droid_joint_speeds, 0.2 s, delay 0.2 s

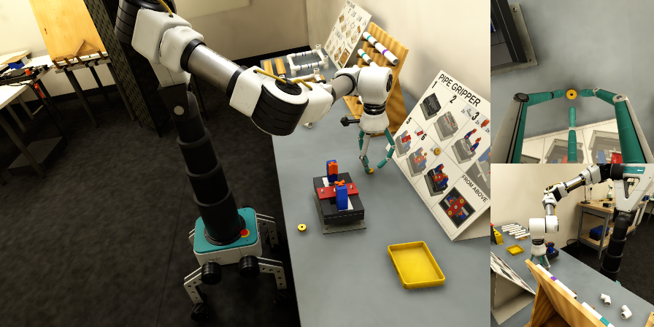R joints 57 38 -82 89 64 -77 7, 581 -206 34, 0 0 -100, 71 70 0, 36, tips 0 -24 200, 21 12 200, -21 12 199. Torso joints 469. Base. Camera 251 -1018 740, -7 80 -59, 98 -6 -19

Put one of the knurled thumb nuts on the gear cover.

[-0.03, 0.01, -0.01, 0.01, -0.02, 0.02, 0.01, 0.79, 0.000, 0.000, 0.000, 0.000, 0.000, 0.000, 0.000, 0.000, 0.000, 0.000, 0.000, 0.000, 0.00]
